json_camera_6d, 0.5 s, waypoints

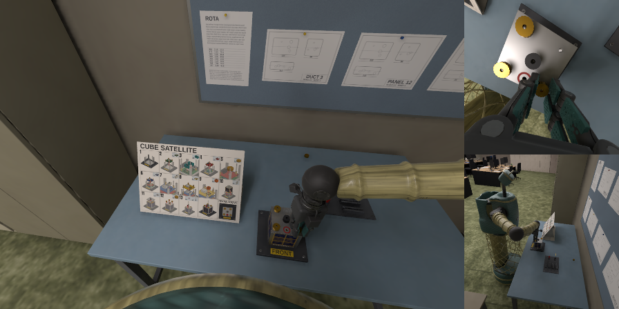R 218 238 639, 0 73 68, 100 -6 6, 20. Base. Camera 749, 0 -73 -68
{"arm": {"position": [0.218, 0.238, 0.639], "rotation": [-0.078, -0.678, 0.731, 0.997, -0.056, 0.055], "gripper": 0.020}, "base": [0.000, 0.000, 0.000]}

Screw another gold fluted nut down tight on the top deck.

{"arm": {"position": [0.217, 0.238, 0.639], "rotation": [0.816, -0.394, 0.423, 0.578, 0.557, -0.596], "gripper": 0.011}, "base": [0.000, 0.000, 0.000]}
